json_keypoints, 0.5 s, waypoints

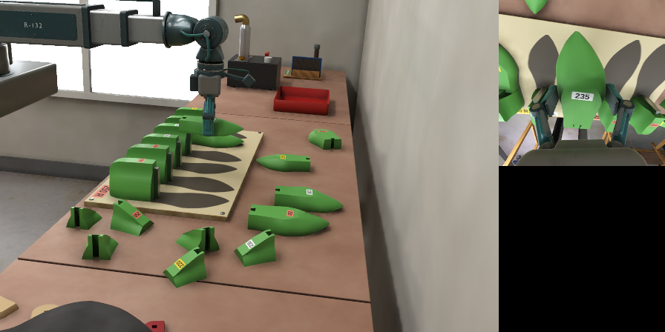R 647 -18 119, 1 0 -100, 16 -99 0, 77. Camera 907 -1310 493, -11 94 -33, 99 14 5
{"arm": {"points": [646.3, -18.2, 239.3, 639.2, 29.7, 119.2, 654.9, -66.1, 119.3]}}

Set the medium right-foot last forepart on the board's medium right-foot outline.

{"arm": {"points": [637.4, -17.7, 218.8, 630.6, 25.6, 98.9, 644.7, -60.7, 98.8]}}
